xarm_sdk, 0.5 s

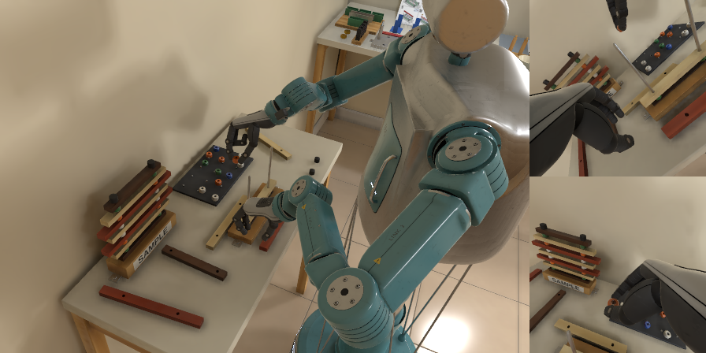R 473 -36 201, 20 46 -86, 93 -38 1, 5, tips 16 32 124, 16 61 125, 7 45 63. L 399 126 109, 8 -3 -100, -94 34 -9, 34, tips 15 -22 125, 21 -71 125, 4 -71 125. Camera 353 841 892, 4 -76 -65, -99 -10 6
right.set_servo_cartesian([472.7, -36.2, 201.0, 179.6, -30.2, 68.0])
right.set_gripper_position(47)
right.move_thumb(15.6, 32.4, 124.3)
right.move_index(15.7, 60.5, 125.2)
right.move_middle(6.6, 44.7, 63.2)
left.set_servo_cartesian([398.7, 125.7, 109.1, -175.1, -0.2, -109.9])
left.set_gripper_position(299)
left.move_thumb(14.9, -22.2, 124.7)
left.move_index(21.2, -71.0, 125.4)
left.move_middle(3.6, -70.9, 124.7)

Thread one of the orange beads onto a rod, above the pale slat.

right.set_servo_cartesian([429.6, 21.6, 220.9, 179.8, -30.1, 68.1])
right.set_gripper_position(0)
right.move_thumb(15.6, 35.6, 123.4)
right.move_index(15.8, 57.1, 124.6)
right.move_middle(6.6, 43.7, 66.2)
left.set_servo_cartesian([408.9, 159.6, 82.8, -173.0, 0.0, -110.0])
left.set_gripper_position(295)
left.move_thumb(15.0, -22.2, 124.8)
left.move_index(21.2, -71.6, 125.3)
